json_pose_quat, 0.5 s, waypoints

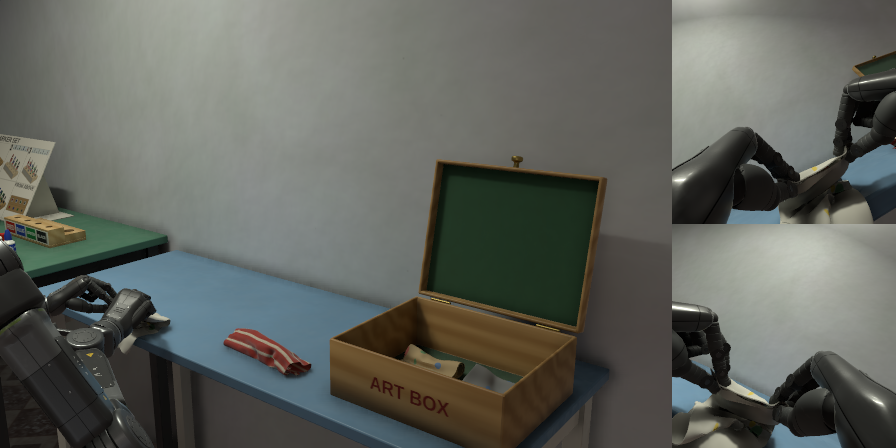R 451 -39 60, 74 44 -51, 53 7 84, 0, tips 14 40 125, 24 50 126, 3 50 126, -10 43 56, -22 42 51. L 449 55 57, 76 -43 -49, -51 7 -86, 0, tips 16 -39 126, 26 -48 125, 9 -51 127, -10 -43 56, -22 -42 51. Base. Camera -374 -1277 615, 74 62 -25, 64 -77 -1
{"right": {"position": [0.451, -0.039, 0.060], "rotation": [0.200, 0.507, 0.704, 0.455], "gripper": 0.000, "thumb": [0.014, 0.040, 0.125], "index": [0.024, 0.050, 0.126], "middle": [0.003, 0.050, 0.126], "ring": [-0.010, 0.043, 0.056], "little": [-0.022, 0.042, 0.051]}, "left": {"position": [0.449, 0.055, 0.057], "rotation": [0.212, -0.502, 0.701, -0.460], "gripper": 0.000, "thumb": [0.016, -0.039, 0.126], "index": [0.026, -0.048, 0.125], "middle": [0.009, -0.051, 0.127], "ring": [-0.010, -0.043, 0.056], "little": [-0.022, -0.042, 0.051]}, "base": [0.000, 0.000, 0.000]}

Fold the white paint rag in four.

{"right": {"position": [0.459, -0.039, 0.076], "rotation": [0.171, 0.526, 0.712, 0.432], "thumb": [0.018, 0.065, 0.114], "index": [0.020, 0.037, 0.120], "middle": [0.005, 0.038, 0.119], "little": [-0.021, 0.042, 0.051]}, "left": {"position": [0.459, 0.056, 0.073], "rotation": [0.174, -0.527, 0.712, -0.430], "thumb": [0.018, -0.066, 0.115], "index": [0.020, -0.037, 0.120], "middle": [0.005, -0.037, 0.120], "ring": [-0.010, -0.043, 0.055], "little": [-0.021, -0.041, 0.051]}}
